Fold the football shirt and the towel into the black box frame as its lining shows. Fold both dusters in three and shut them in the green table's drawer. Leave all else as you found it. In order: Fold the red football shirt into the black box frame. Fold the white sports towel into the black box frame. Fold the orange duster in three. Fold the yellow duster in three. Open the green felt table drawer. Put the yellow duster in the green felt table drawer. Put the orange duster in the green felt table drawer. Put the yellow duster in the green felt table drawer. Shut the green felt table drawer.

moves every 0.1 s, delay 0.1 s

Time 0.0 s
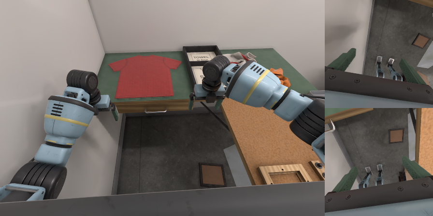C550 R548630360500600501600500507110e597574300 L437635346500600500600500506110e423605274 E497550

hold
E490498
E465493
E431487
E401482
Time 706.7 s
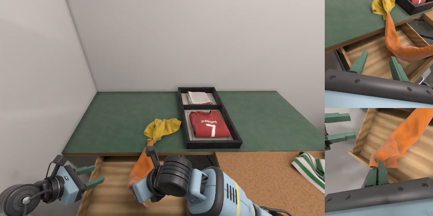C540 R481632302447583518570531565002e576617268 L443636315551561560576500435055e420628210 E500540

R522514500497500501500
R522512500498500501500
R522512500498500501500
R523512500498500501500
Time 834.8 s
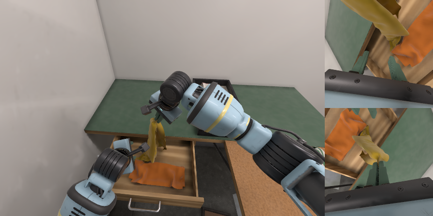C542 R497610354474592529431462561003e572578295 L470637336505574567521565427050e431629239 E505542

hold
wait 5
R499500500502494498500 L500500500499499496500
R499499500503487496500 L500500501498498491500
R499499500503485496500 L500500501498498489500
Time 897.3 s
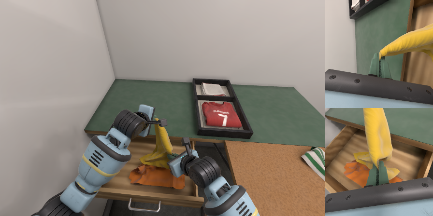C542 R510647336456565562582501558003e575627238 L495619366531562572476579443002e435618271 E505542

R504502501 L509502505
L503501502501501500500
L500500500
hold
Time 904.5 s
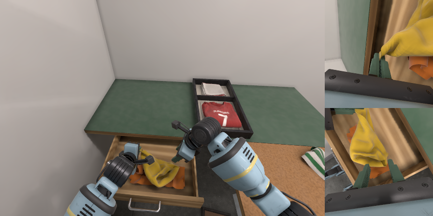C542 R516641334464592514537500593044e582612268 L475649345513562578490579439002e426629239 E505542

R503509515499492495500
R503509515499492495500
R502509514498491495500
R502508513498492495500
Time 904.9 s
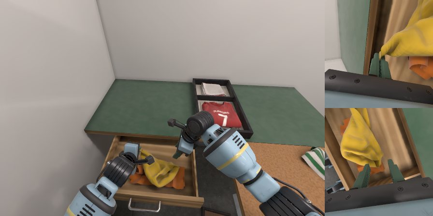C542 R517646341471596507522500598044e577605276 L475649345513562578490579439002e426629239 E505542

R501505508
R501501503500499499500
hold
hold
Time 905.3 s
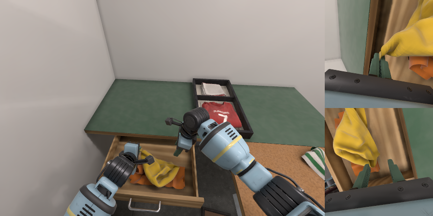C542 R517647344475597504517501599044e575603279 L475649345513562578490579439002e426629239 E505542

L500501506499499500500
L500502512497498500500
L500503515496497501500
L500503515496497501500
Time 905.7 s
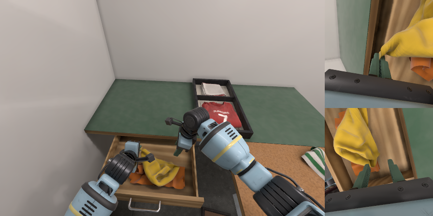C542 R517647344475597504517501599044e575603279 L475650349511564576491577437002e429628244 E505542

L500503515497497500500
L499503514497497500500
L499503514497497501500
L500503514497497501500
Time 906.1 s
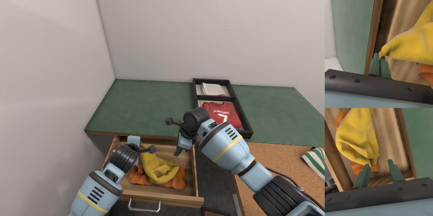C542 R517647344475597504517501599044e575603279 L475651355507568573493574433002e432627250 E505542

L498506512496498500500
L495508510496499500500
L493509509497500500500
L493510509497500500500
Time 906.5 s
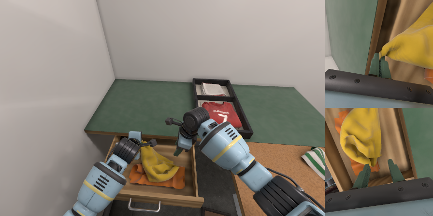C542 R517647344475597504517501599044e575603279 L474654360505571570494570429002e434626255 E505542

L493510509497500500500
L493510509496500500500
L494510509496500500500
L494509508497500501500
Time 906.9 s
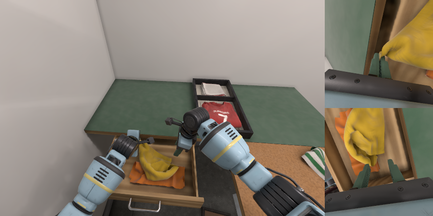C542 R517647344475597504517501599044e575603279 L471659364505575566494566425002e433623260 E505542

L496505504
L499501501499500500500
L500500500
hold
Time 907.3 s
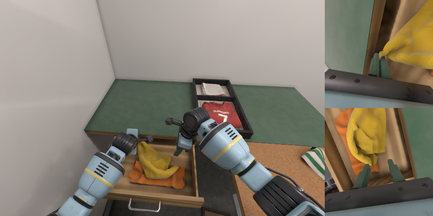C542 R517647344475597504517501599044e575603279 L469661366505577564494564424002e433623261 E505542

hold
hold
R496508501500502499500
R492515503500504499500
R490517503499504499500
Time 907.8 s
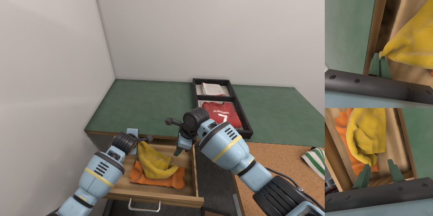C542 R517649345475597504518501598044e574603279 L469661366505577564494564424002e433623261 E505542

R491516503500504499497
R491516503500504499500
R492517503500504499500
R491516504500504499500
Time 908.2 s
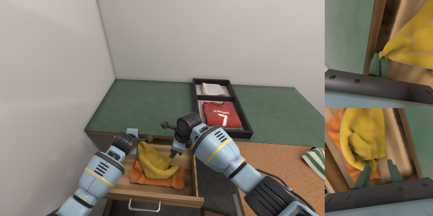C542 R512657346477597505525501597041e567604279 L469661366505577564494564423002e433623261 E505542

R491517503500504499500
R490516503500504500500
R491516503501504500500
R492516503501504499500
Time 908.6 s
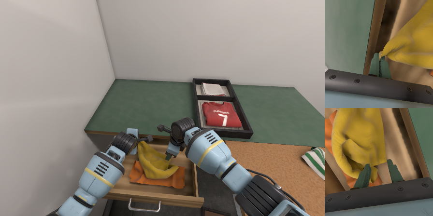C542 R509663347478597506530501595041e563603279 L469661366505577564494564423002e433623261 E505542

R492516503500504499500
R495509502
R498502501500501500500
hold
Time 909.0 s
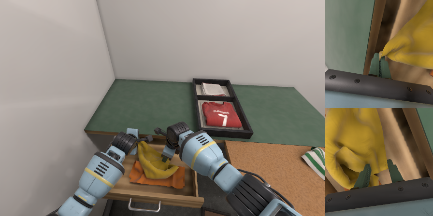C542 R505669348479598507535500594041e557602279 L470661366505577564494564423002e433623261 E505542

R500500500
R500501500500500500497
R499505499
R498508499
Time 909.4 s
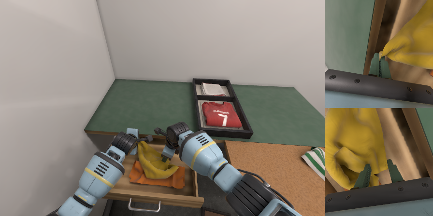C542 R505670348479598507535500594038e557602279 L469661366505577564494564423002e433623261 E505542

R498511498
R498510498
R499506499
R500502499500500500497
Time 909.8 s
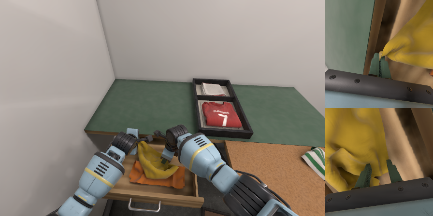C542 R505674348479598507535500594038e555603279 L469661366505577564494564423002e433623261 E505542

hold
hold
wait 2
R500501500
R500502500
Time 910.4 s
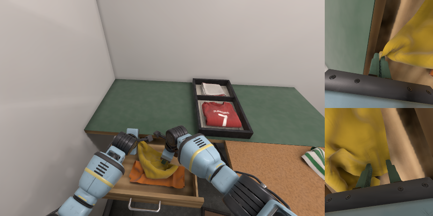C542 R505674348479598507535500594035e555603279 L469661366505577564494564423002e433623261 E505542

R500503501
R500504501
R500504500
R500504499
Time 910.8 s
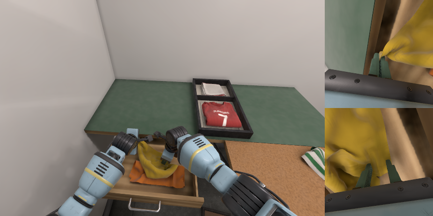C542 R505675348479598507535500594035e554602279 L469661366505577564494564424002e433623261 E505542

hold
hold
hold
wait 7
R500504499500500500497
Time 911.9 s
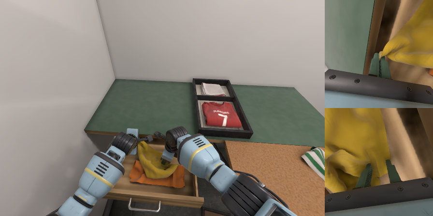C542 R505675348479597507535501594035e554602279 L469661366505577564494564423002e433623261 E505542

hold
R500503500
hold
R500503500501500499497
hold
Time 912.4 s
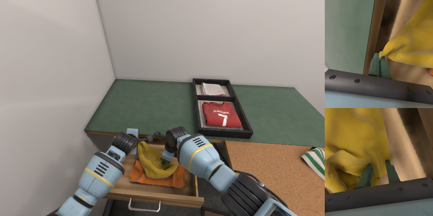C542 R504676348479597507535501594029e553602279 L469661366505577564494564423002e433623261 E505542

hold
hold
R501503499500500500497
hold
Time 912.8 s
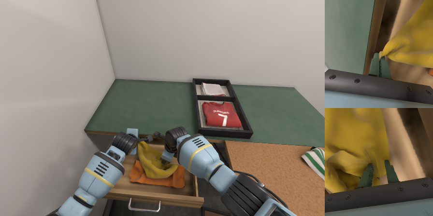C542 R504676348479598508535500594026e554602279 L469661366505577564494564424002e433623262 E505542

hold
R500504499
hold
L500501500
R501504499500500500496
hold
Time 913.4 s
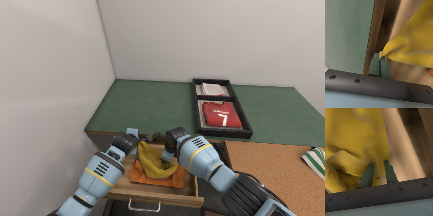C542 R504676348479597508535500594026e554602279 L469661366505577564494564424002e433623261 E505542

R501503499
hold
R500504499499501500497
hold
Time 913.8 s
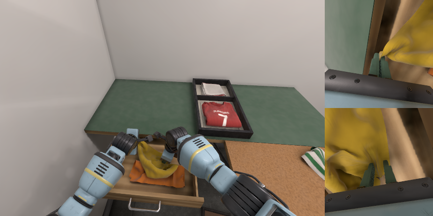C542 R504676348479597508535500594020e554602279 L469661366505577564494564424002e433623261 E505542

hold
hold
hold
R501503499
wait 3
R500504499
R500504499500500500496
hold
hold
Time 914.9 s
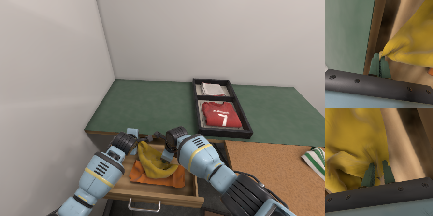C542 R504676348479597508535500594016e554602279 L469661366505577564494564424002e433623262 E505542

R500503498
R500503498499500500497
hold
R501504499
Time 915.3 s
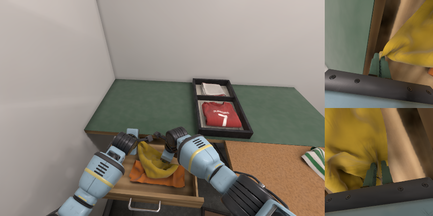C542 R504676348479597508535500594013e554602279 L469661366505577564494564424002e433623261 E505542

hold
R500504499500500500497
R500504499500500499506
hold
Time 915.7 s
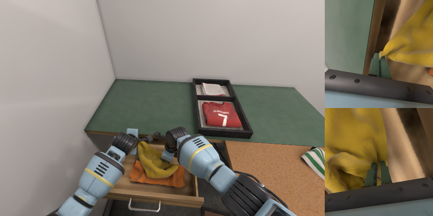C542 R504676348479597508535499594010e553602279 L469661366505577564494564424002e433623261 E505542

R500503498499500500500
R500503498499500500506
hold
R501504499
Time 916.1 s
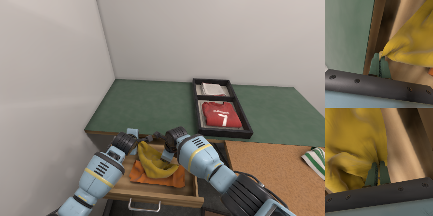C542 R504676348480598508535500594007e553602279 L469661366505577564494564424002e433623261 E505542

hold
R501503499499500500505
hold
R500504499
R500504499500500500500
R500503499500500500490
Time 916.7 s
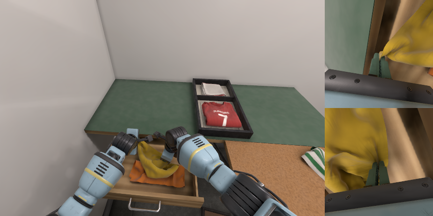C542 R504676348479598507535500594004e553602280 L469661366505577564494564424002e433623262 E505542

hold
hold
R501504499
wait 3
R500503499
hold
hold
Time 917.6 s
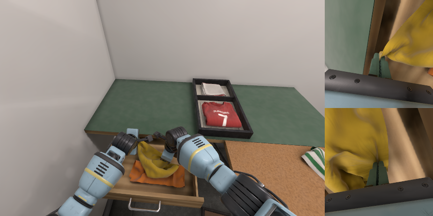C542 R504676348479598508535500594002e553602279 L469661366505577564494564424002e433623261 E505542

R503497499503497499500 L501496499e503501497
R505490499505493499500 L502493497501500500500
R506485499506491498500 L502491496
R506484499507490498500 L502491496501500500500
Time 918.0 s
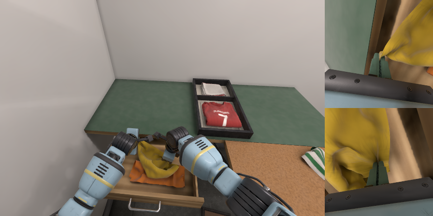C542 R506672348480597512527493596002e559605277 L470658365505576565494565424002e434623260 E505542

R505485499507491498500 L502492496501500500500
R505485499506491498500 L502493496501500500500
R505485500506491498500 L502492496502500500500
R506485500507491498500 L502491496
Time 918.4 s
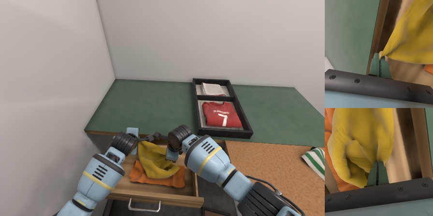C542 R508665347481596519513483598002e566607276 L471654363505575566494567426002e433624258 E505542

R506483499508495498500 L502488494502500500500
R506481499508499498500 L502484493502500499500
R506480498509501498500 L502483493502500499500
R506480498509501497500 L502482493503500500500
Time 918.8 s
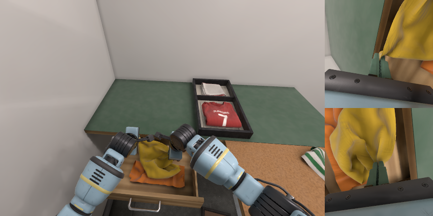C542 R511657347483594531508470595002e573608274 L472648360506573569495569428002e433625257 E505542

R507480499509501497500 L502482492503500500500
R506480499509500498500 L502483492502500500500
R506480498508500498500 L502483493502500500500
R506480498508501497500 L503482493503500500500
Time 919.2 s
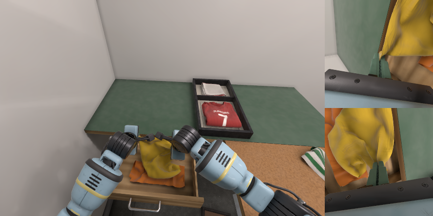C542 R514648346487589543507458590002e579609272 L473640357506570571494572430002e432625255 E505542

R506480499509501497500 L503482493503500500500
R506480499509501497500 L502482493503500500500
R505481499508501498500 L502482493
R504482498507501498500 L501483494501500499500
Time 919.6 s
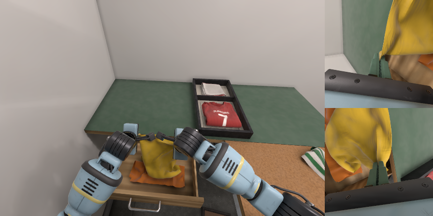C542 R516639346491583554507446584002e583609271 L474632354506567574494574433002e432626254 E505542

R504482498507501498500 L501482495502500499500
R503481499507501498500 L501482495e505500500
R504481499507502498500 L502482495501500500500
R504482499507502498500 L502482495502500500500
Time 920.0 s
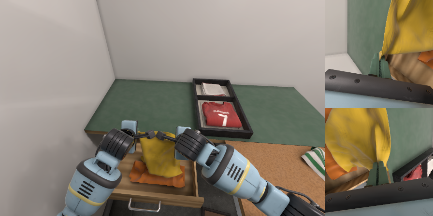C542 R518631345494577563507437578002e585609270 L474624352506565576495576435002e433626254 E505542

R504483498506501497500 L502483495
R504482498507501497500 L502482495502500500500
R503482499507501498500 L502482494
R503482499507501498500 L501482494501500500500
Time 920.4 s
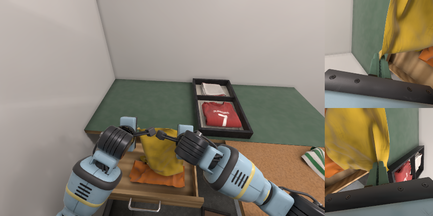C542 R519624344497572570506430572002e586608271 L475617349506563577495578437002e434625255 E505542

R504481499507502498500 L501482495502500500500
R504483499506502498500 L502484496
R502489499 L501490497
R501497500501500500500
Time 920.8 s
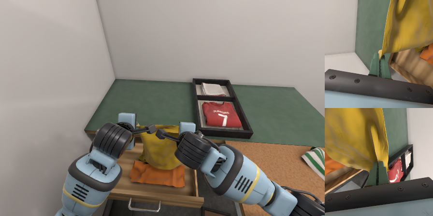C542 R521616343501565576505424565002e587607272 L476610347506562578495579438002e435625258 E505542

R500500500 L500500500
hold
hold
hold
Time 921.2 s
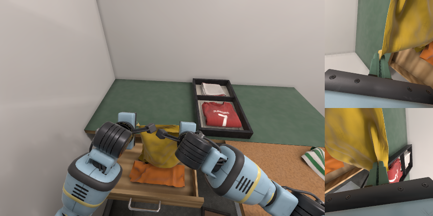C542 R521616343501565576506424564002e587607271 L476610347506562578495579438002e435625258 E505542

hold
hold
hold
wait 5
R500498501 L500498500
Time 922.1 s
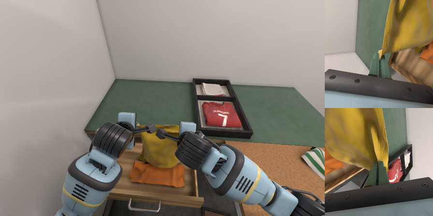C542 R521616343501565576506424564002e587607271 L476610347506562578495579438002e435625257 E505542

R500496501501500499500 L500496501
R501494501 L500495501
R501494501501500500500 L500495501
R501494502 L500495501
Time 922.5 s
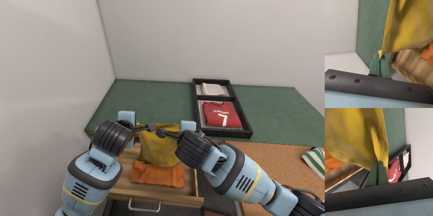C542 R521614344501564577505423564002e587606272 L475608348506562578495579438002e436624259 E505542

R501494502 L500496501
R500494501 L500496502
R500495501501500500500 L501495502
R501495501 L501495501
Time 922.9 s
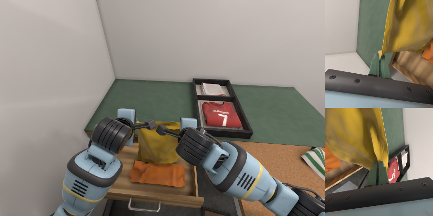C542 R521612344501563577505423563002e587606273 L476606348506562578495579438002e436624260 E505542

R501494502 L500495501
R501494502 L500495501
R500495501501500500500 L500496501
R500495501 L500496502
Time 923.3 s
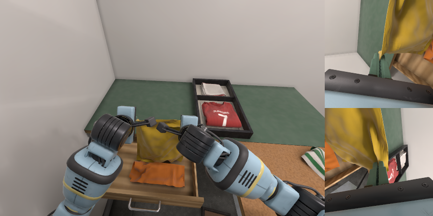C542 R522609345501563578505422562002e587605274 L476604349506562578495579438002e437623262 E505542

R501494501 L500495502
R501494501501500499500 L500495501
R501494502 L500495501
R500494502 L500495501
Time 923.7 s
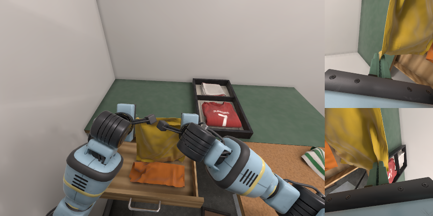C542 R522607345501562579505421562002e587604275 L476602349506562578495579438002e437622264 E505542

R500494501 L500495501
R501496501 L500497501
hold
R500500500
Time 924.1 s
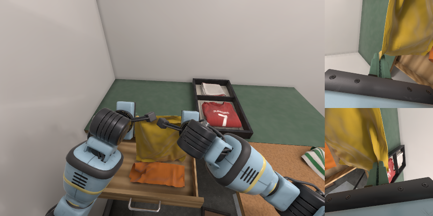C542 R522605346501562579505421562002e587603276 L476600350506562578495579438002e438621265 E505542

hold
hold
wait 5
R501505501 L500506501
R501511502499500500500 L500512502499500500500
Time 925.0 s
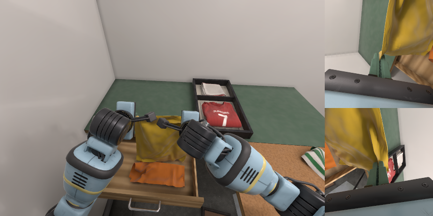C542 R522605346501562579505421562002e587603275 L476600350506562578495579438002e437622265 E505542

R501514503 L500514503498500500500
R501512504499500500500 L500513504
R501512503499500500500 L500514503499500500500
R501513503498500501500 L501514503498500500500
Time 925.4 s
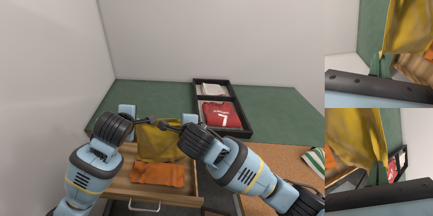C542 R523611347501563578505422563002e587605274 L476607351506563577495577437002e436623263 E505542

R501513506 L501513507e504501498
R502512510499500500500 L501512511499500500500
R501512512499499500500e501497503 L501512511499500500500
R501512512499499500500 L501512511499500500500
